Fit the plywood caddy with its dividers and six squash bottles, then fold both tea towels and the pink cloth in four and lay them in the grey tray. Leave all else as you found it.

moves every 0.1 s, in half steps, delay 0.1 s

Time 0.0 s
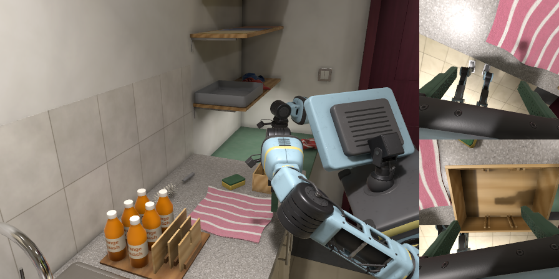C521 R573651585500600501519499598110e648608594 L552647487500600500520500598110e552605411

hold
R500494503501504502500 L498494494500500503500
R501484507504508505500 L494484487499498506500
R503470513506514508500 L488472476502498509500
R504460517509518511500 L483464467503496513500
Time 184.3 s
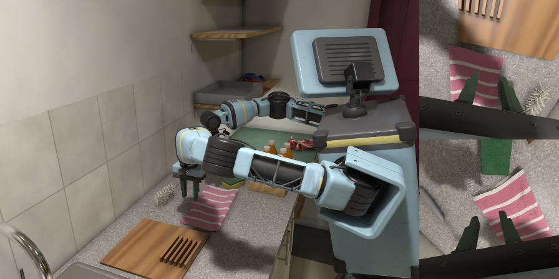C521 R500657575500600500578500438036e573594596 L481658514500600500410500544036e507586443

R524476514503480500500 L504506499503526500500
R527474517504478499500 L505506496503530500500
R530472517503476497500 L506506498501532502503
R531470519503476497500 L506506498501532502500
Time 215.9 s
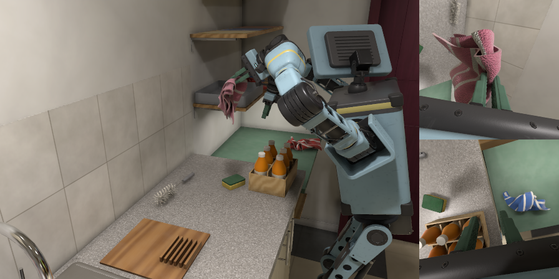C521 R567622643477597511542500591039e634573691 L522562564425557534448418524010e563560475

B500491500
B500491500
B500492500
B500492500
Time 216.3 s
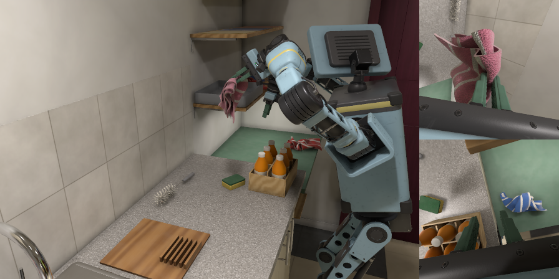C521 R568622647477597511542500591039e636573695 L523562568425557534448418524010e564560478

B500493500
B500494500
B500495500
B500495500
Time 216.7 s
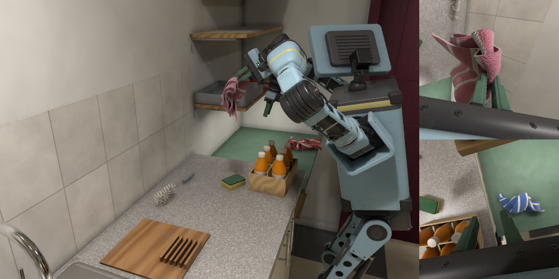C521 R569622650477597511542500591039e637573697 L525562571425557534448418524010e565560481

B500496500
B500497500
hold
hold
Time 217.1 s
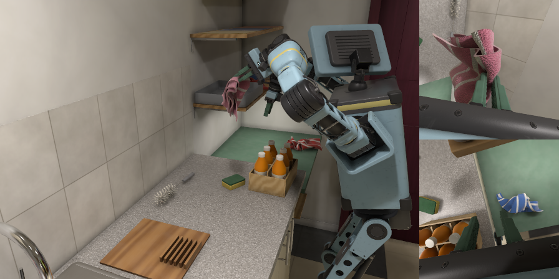C521 R570622651477597511542500591039e637573698 L525562572425557534448418524010e566560482

hold
hold
hold
hold
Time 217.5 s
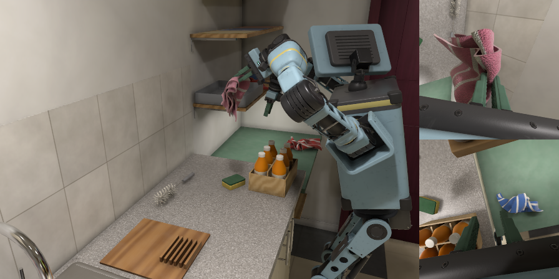C521 R570622651477597511542500591039e637573698 L525562572425557534448418524010e566560482

hold
hold
hold
hold
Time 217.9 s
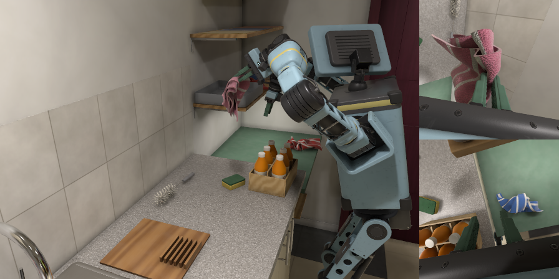C521 R570622651477597511542500591039e637573698 L525562572425557534448418524010e566560482

hold
hold
hold
hold
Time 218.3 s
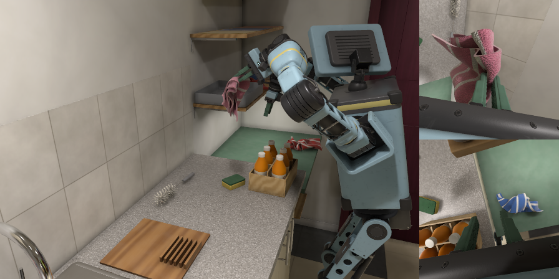C521 R570622651477597511542500591039e637573698 L525562572425557534448418524010e566560482

hold
hold
hold
hold
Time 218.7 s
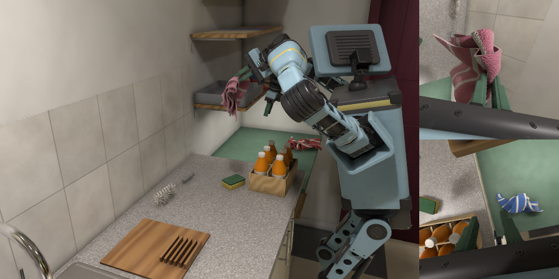C521 R570622651477597511542500591039e637573698 L525562572425557534448418524010e566560482

hold
hold
B493496500
B481490500
B470484500
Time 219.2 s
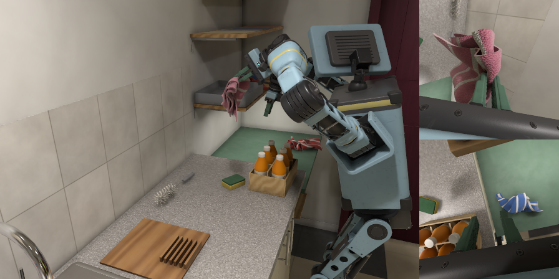C521 R572622651478597511542500591039e641573699 L527563572426558534447419524010e570561482

B467482500
B474486500
B487493500
B498497500
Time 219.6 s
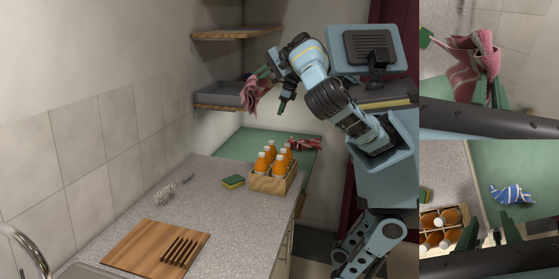C521 R588621652476596511542500591039e654573700 L544561573425557534449418524010e582560483

B503496500
B502492500
B500488500
B499484500
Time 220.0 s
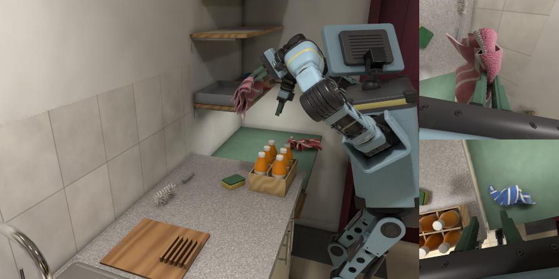C521 R587622655477597511542500591039e654573703 L542562576425557534448418524010e583561486

B500480500
B500477500
B500475500
B500472500
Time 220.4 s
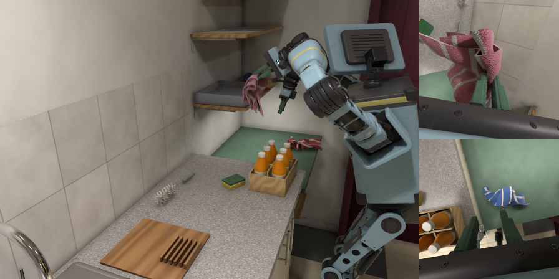C521 R590622664477597511542500591039e658573711 L545562585426558534448418524010e587561495

B500469500
B500467500
B500466499
B500464499
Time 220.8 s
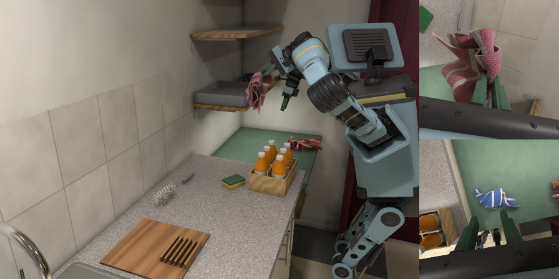C521 R597622676477597511542500591039e664573724 L552562598425557534448418524010e592560508

B500462500
B500461500
B500461500
B500461500
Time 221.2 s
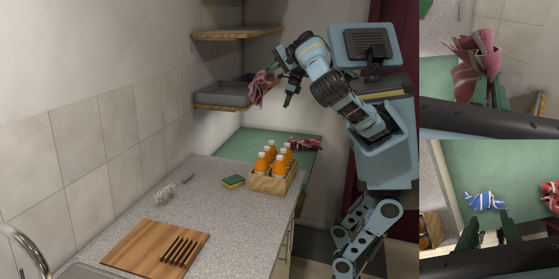C521 R604622692477597511542500591039e671573739 L559562613425557534448418524010e599560523

B500461500
B500462500
B500463500
B500464500
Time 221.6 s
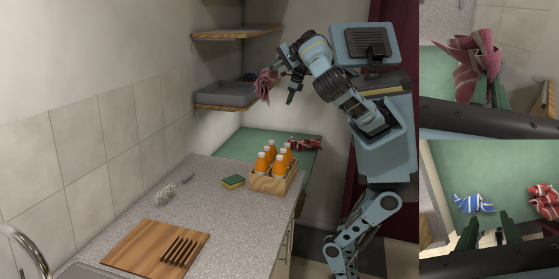C521 R611622707477597511542500591039e678573754 L566562628425557534448418524010e606560538

B500465500
B500466500
B500469500
B500471500
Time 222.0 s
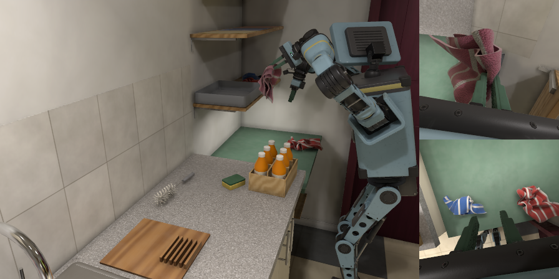C521 R617622720477597511542500591039e684573767 L572562641425557534448418524010e612560551

B500474500
B500477500
B500480500
B500483500
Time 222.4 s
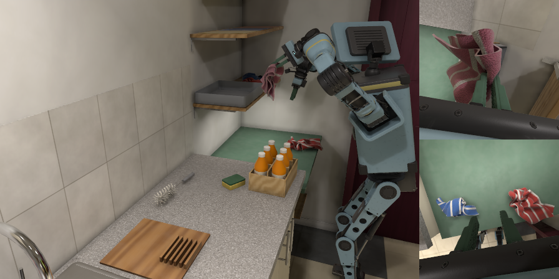C521 R621622729477597511542500591039e688573777 L576562651425557534448418524010e616560560

B500487500
B500491500
B500494500
hold
